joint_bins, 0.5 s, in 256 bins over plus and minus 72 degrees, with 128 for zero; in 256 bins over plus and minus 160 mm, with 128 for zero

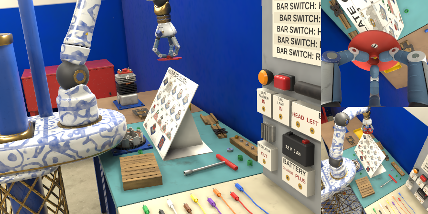R joints -24 18 4 91 -3 67 -87, 481 213 1122, 7 0 -100, -44 90 -3, 22, tips 0 -20 132, 16 9 132, -16 9 132. Torso joints 577. Base. Camera 25 -1279 1355, 25 93 -28, 96 -28 -9

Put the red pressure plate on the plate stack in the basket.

123 112 131 162 128 111 142 14 128 128 128 128 128 128 128 128 128 128 128 128 128
